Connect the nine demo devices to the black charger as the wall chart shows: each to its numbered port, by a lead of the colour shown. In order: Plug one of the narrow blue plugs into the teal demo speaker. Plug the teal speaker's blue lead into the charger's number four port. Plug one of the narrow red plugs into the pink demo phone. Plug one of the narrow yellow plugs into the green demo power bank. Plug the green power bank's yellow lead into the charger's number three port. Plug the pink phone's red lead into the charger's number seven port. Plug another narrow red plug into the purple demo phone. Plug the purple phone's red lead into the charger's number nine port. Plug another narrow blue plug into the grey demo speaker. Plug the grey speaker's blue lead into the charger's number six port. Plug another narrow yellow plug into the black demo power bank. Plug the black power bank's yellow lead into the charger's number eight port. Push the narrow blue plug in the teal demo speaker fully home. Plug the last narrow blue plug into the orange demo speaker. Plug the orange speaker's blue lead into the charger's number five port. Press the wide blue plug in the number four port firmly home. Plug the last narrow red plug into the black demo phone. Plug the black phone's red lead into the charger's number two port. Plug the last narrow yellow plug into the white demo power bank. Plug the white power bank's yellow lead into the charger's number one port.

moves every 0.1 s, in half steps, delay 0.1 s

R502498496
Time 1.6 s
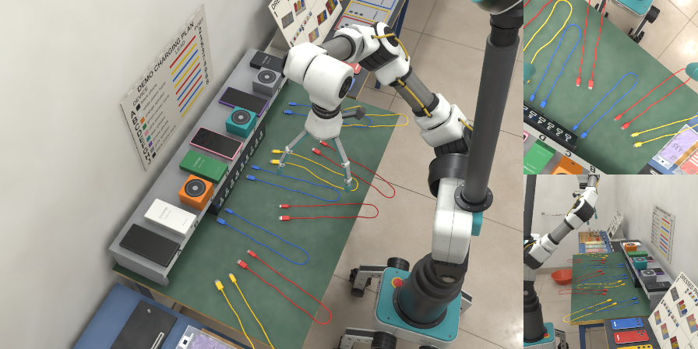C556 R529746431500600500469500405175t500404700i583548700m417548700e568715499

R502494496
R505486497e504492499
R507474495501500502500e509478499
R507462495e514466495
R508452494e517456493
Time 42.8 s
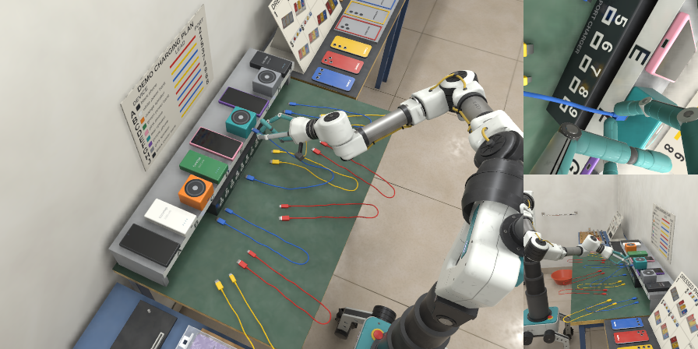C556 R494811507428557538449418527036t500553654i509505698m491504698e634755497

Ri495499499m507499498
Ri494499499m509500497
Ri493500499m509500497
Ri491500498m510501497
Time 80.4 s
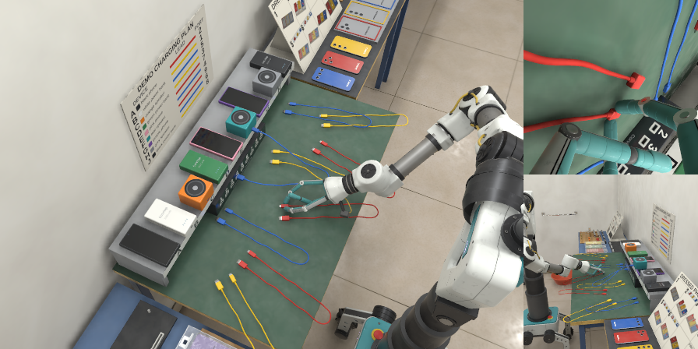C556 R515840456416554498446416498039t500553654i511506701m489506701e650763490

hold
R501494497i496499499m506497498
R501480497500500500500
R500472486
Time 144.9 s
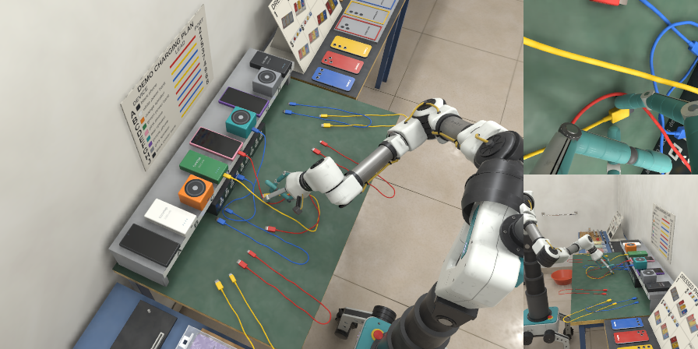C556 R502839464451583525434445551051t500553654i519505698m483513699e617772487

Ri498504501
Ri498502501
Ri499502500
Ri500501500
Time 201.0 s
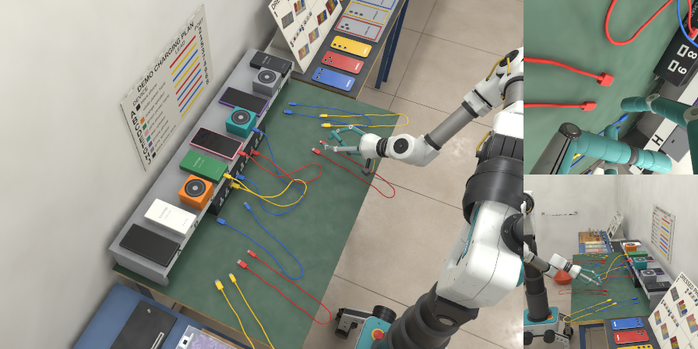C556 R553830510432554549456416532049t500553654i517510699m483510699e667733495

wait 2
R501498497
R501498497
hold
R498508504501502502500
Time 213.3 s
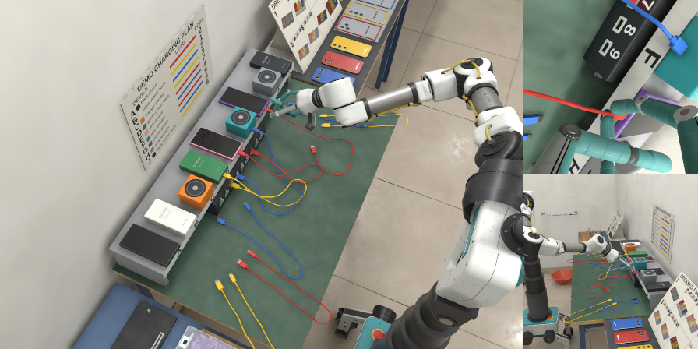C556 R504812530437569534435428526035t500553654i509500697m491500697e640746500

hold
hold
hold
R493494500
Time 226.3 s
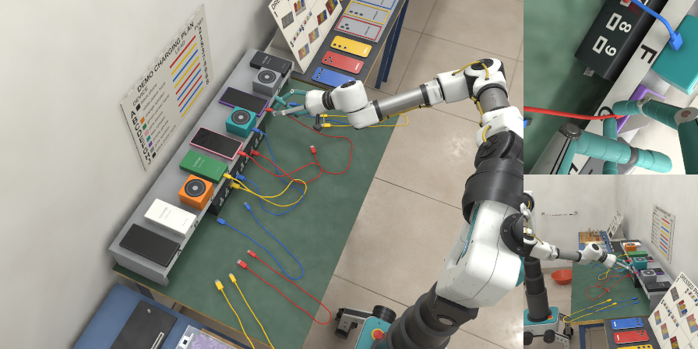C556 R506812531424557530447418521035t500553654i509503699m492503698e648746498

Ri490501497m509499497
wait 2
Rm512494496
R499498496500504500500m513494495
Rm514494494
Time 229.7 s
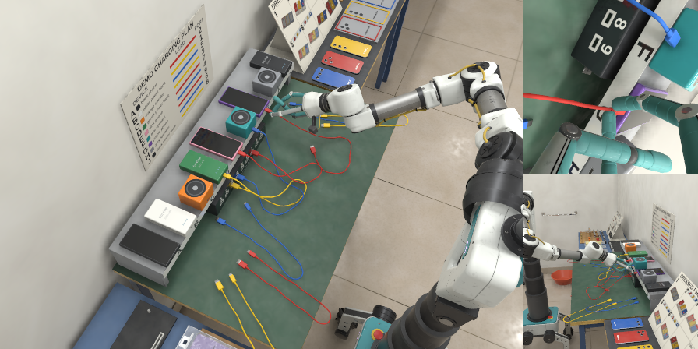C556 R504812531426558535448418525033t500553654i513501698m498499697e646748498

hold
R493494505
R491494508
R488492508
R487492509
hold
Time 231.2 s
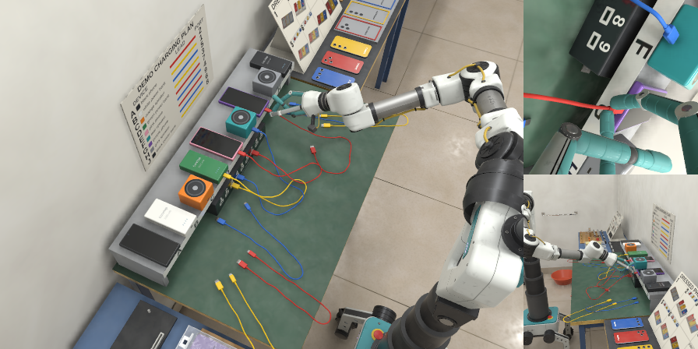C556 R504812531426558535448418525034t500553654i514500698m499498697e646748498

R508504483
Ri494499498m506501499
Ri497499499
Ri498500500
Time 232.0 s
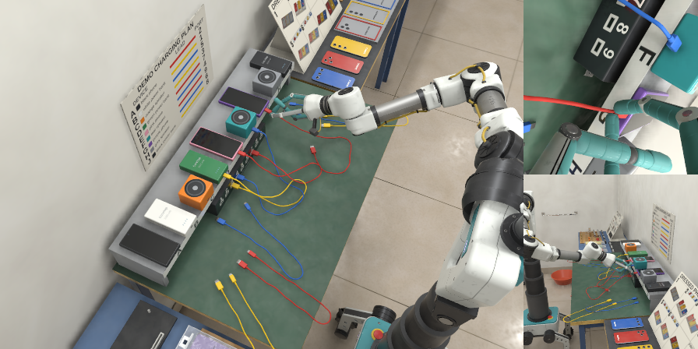C556 R505813530426557535449418525034t500553654i511505699m496504699e647748498

Ri506502498
Ri505502501m493504500
Ri503501502m492506501
Ri501501502m491505501
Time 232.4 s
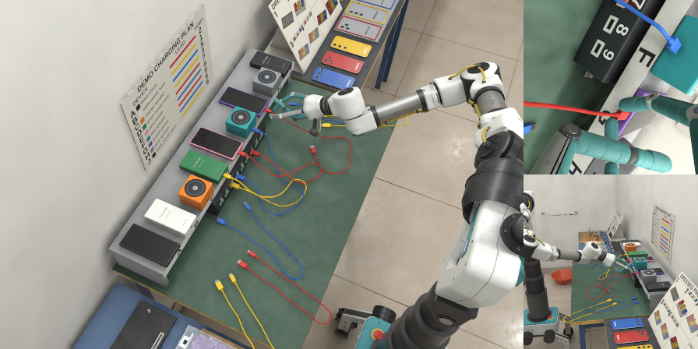C556 R505813529426557535448418525046t500553654i518508698m488508698e647748498

Ri499501501m496502501
Ri498501501m499499501
hold
hold
hold
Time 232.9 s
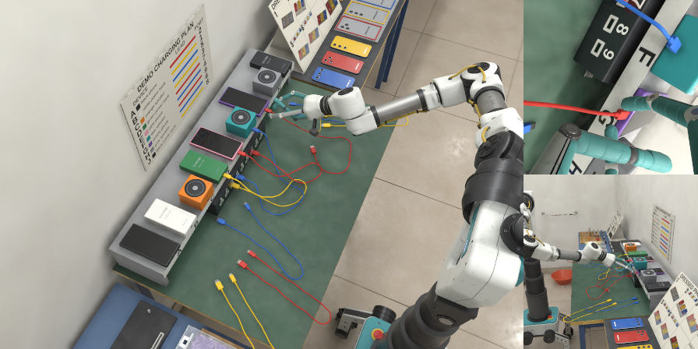C556 R505813529426557535449418525049t500553654i517510700m483510700e647748498

R521482488
R544472475
R572482460503504501500
R591506445501510502500
R600534437501514502500
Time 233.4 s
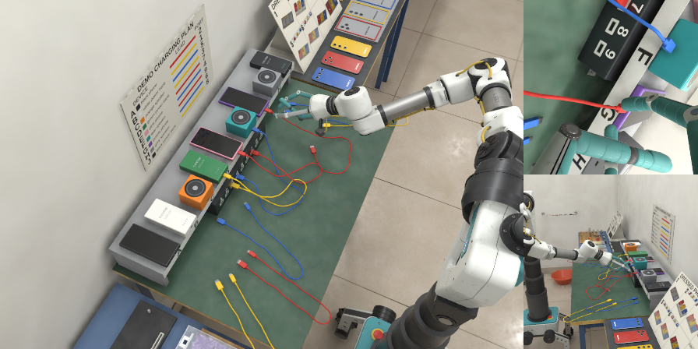C556 R513810525427557537449418525049t500553654i517510700m483510700e655742498

R601550431501516502500
R601560431502518503500e539486490
R599564432502518503500e530492491
R594562436502518503500
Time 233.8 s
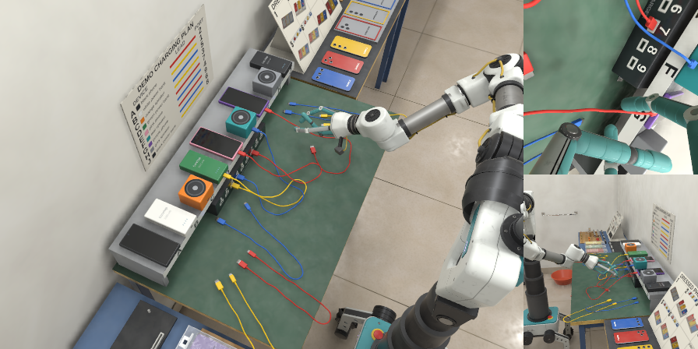C556 R531819514430556545453417530049t500553654i517510700m483510700e662740496

R586556441501516502500
R568542451501512502500
R548530464501508502500
R527516479
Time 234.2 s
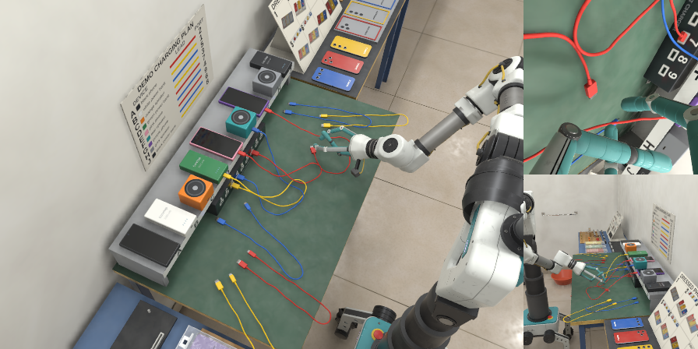C556 R545828506433555551457416533049t500553654i517510700m483510700e665742494

hold
hold
hold
hold
R517484486
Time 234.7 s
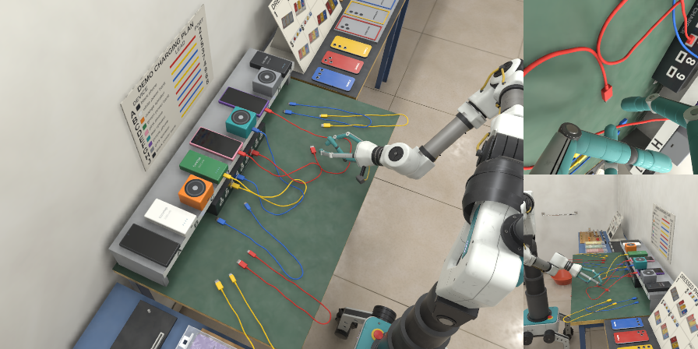C556 R548830504434554552457416533049t500553654i517510700m483510700e666742494

R529472475500502500500
R524468471497512499500
R506476477495524496500
R482488488494536495500
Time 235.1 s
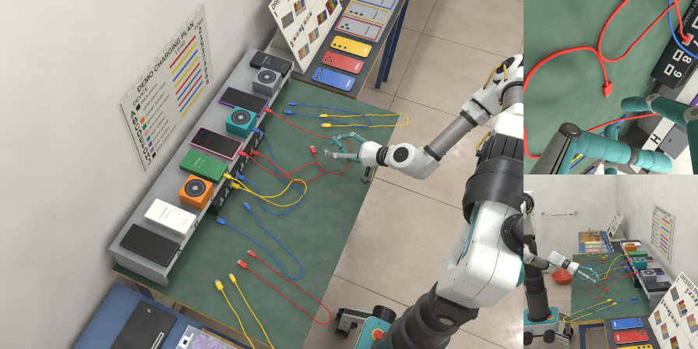C556 R551827501436555554458416536049t500553654i517510700m483510700e666741494

R467500498494540495500
R459506504493542493500
R455508504493542493500
R456508503493540493500
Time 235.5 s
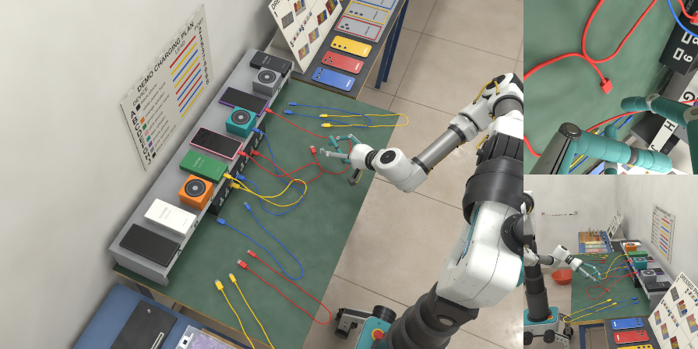C556 R547827502452559564466420548049t500553654i517510700m483510700e659761488

R461508503494536495500
R471506503497528495500
R479504502498520497500
R488500501499512498500
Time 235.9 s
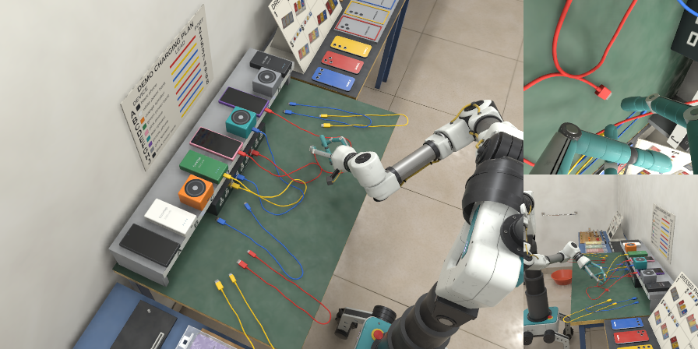C556 R541829503467563570474422557049t500553654i517510700m483510700e648775483

hold
hold
hold
R499520498e501496502
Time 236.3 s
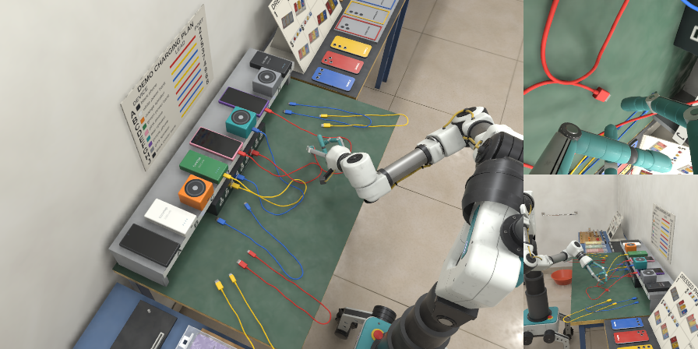C556 R541829504470564571475423559049t500553654i517510700m483510700e646776482

R498540501
R493550512
R492544520
R492534520
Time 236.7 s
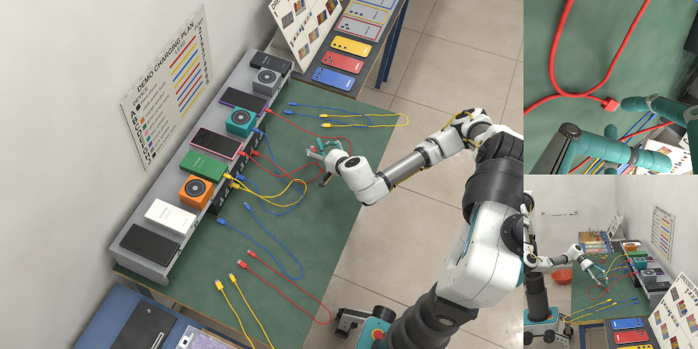C556 R540837506470564571475423559049t500553654i517510700m483510700e646777481

R495524513
R496512505
hold
R501500497
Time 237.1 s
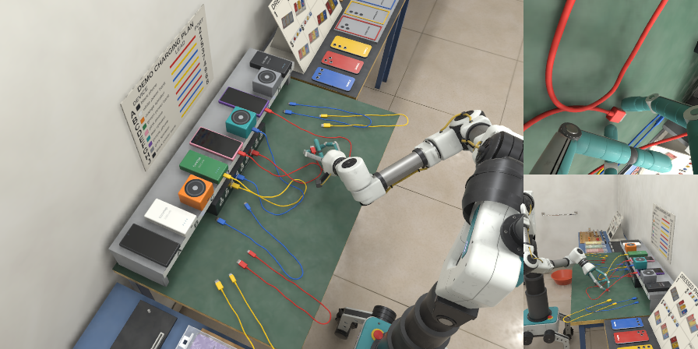C556 R539840508470564571475423559049t500553654i517510700m483510700e645778481

hold
hold
Ri492496500m508495500
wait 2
Ri493496499m508495498
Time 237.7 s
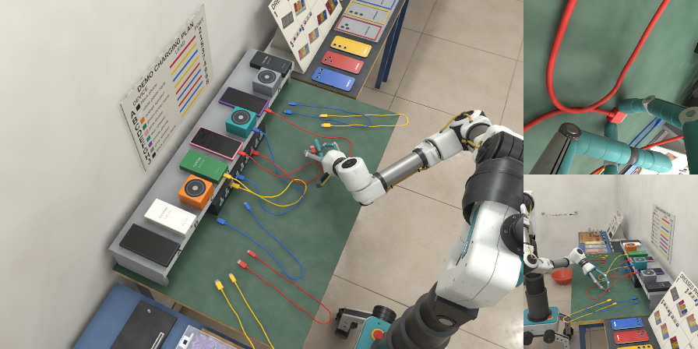C556 R539840508470564571475423559043t500553654i513508700m487508701e645778480

Ri489494497m511493496
Ri488493496m514492495
Ri486493495
Rm514493495
Ri485494495m515494495
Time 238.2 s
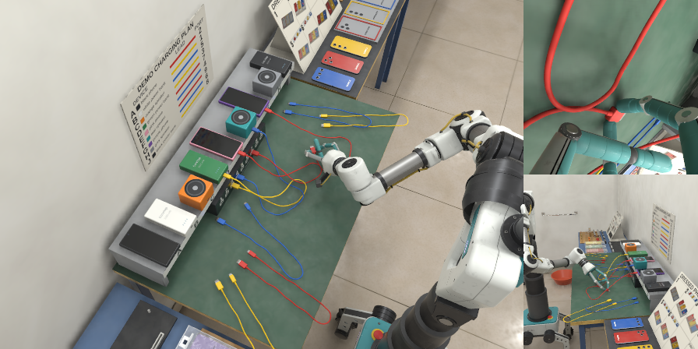C556 R539840508470563571476423558041t500553654i512506701m488506701e645778481

Ri485495495m515495495
Ri484496495m516496495
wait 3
R504482492
R506462484
R511440466500494500500
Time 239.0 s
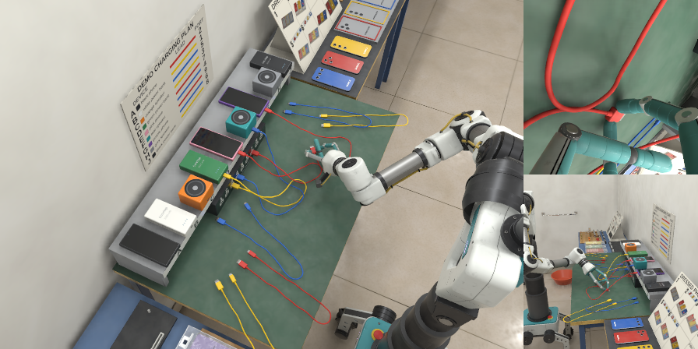C556 R539839507470564571475423559040t500553654i512505700m488505701e646777481

R513430452500488500500e521470520
R502436464500476500500e527450532
R487448487500466500500
R471456508500458500500
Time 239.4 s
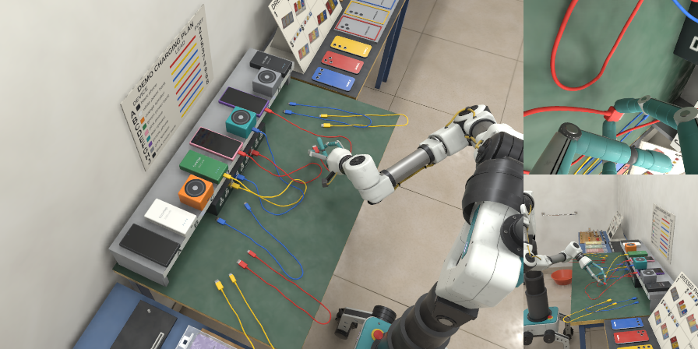C556 R539828501464564568470423556040t500553654i512504700m488505701e650771485

R467458515500454500500
R465460516500452500500
R465460516500452500500
R462460516500452500500
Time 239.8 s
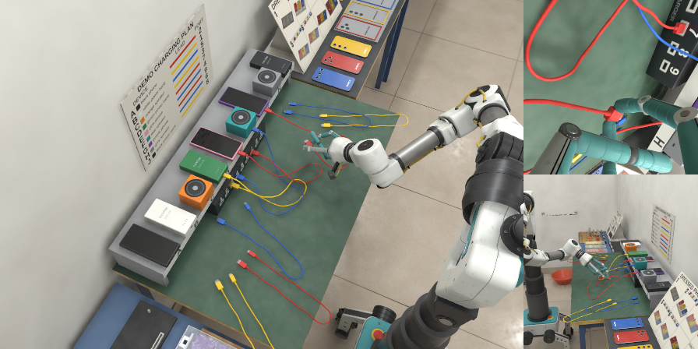C556 R533822503447564556456423546040t500553654i512504700m488505701e655756492

R460462520500452500500
R449480525498456501500
R435500530498462501500
R428528532498474501500
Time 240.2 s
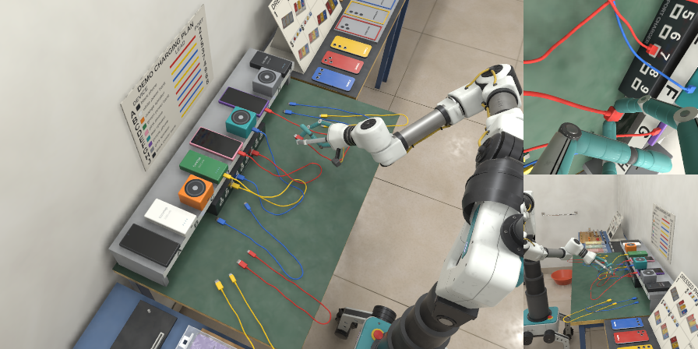C556 R524817506434564539445423533040t500553654i512504700m488505701e656747496

R425544532e452550494
R428556532
R431556530
R441550523
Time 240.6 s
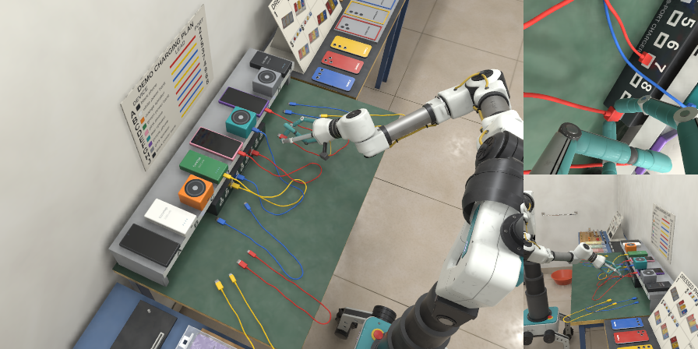C556 R511825512431564533443423528040t500553654i512504700m488505701e647757494

R455540519
R472522509
hold
hold
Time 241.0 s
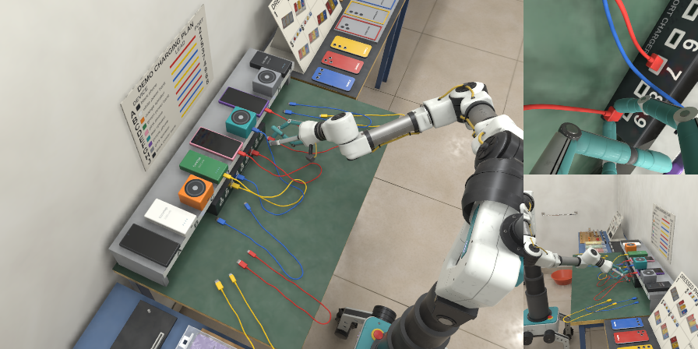C556 R503832516431564533443423528040t500553654i512504700m488505701e641763492

hold
R499496498500498500500
R496496501500494500500
R494494502497494499500
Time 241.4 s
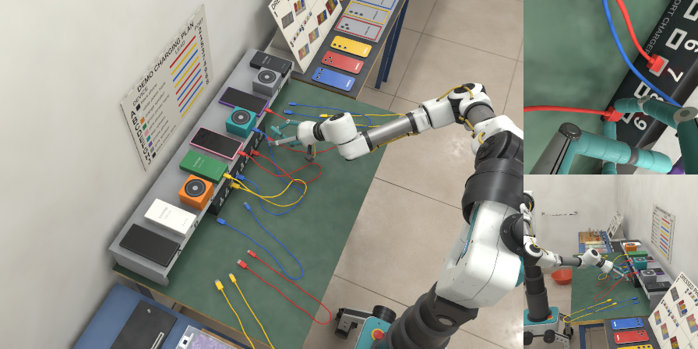C556 R503832516430564532442423527040t500553654i512504700m488505701e641762492

R494494502497492499500
R494494502496492498500
R496496501496494498500
R495494503497496499500
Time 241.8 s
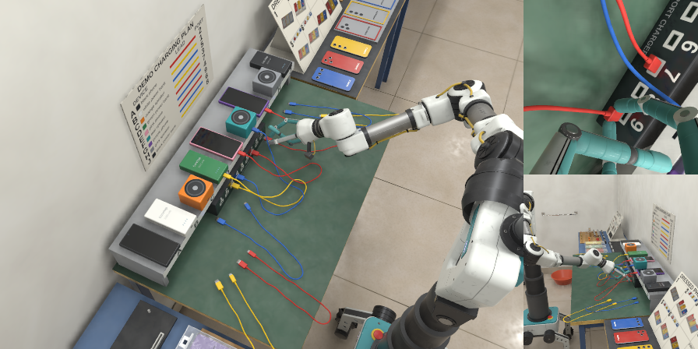C556 R501832516430565528440424527040t500553654i512504700m488505701e640760494

R495498503
R493500505500498500500
R492500503
R491498504
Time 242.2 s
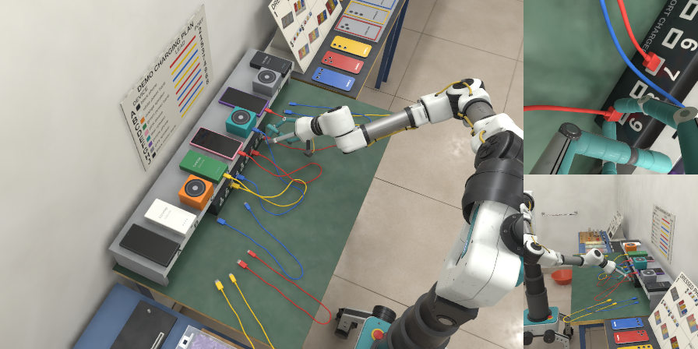C556 R500832517429565527440424526040t500553654i512504700m488505700e639760494

R489496502
R488496503
R486496505
hold
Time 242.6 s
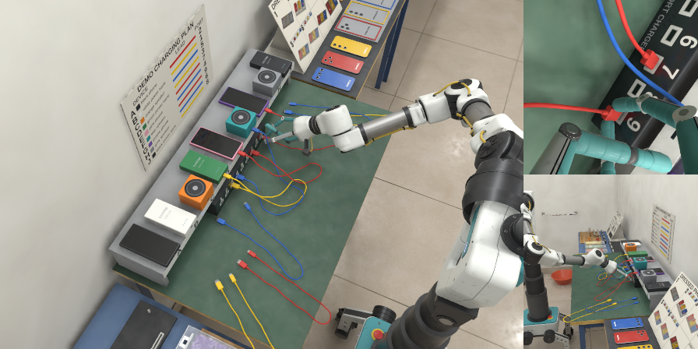C556 R499832518429566527440425526039t500553654i512501700m488502700e638760494

R491496501500500500500
R499496498
R504496495
hold
